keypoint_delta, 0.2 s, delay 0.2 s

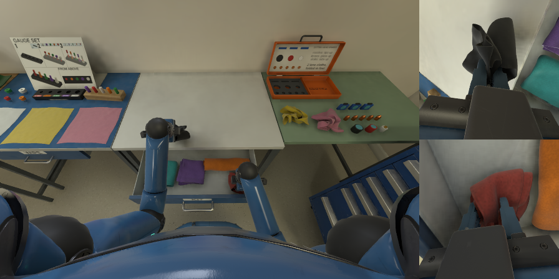R 145 789 254, 0 100 9, 0 -9 100, 36. L -172 604 449, 0 83 55, 0 55 -83, 13. Base. Head 0 56. Camera 1499, 0 83 56, 100 0 0

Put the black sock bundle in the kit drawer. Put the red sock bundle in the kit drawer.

R500497498501501494501501504 L500500500500497504500502496 B500500500 E500500
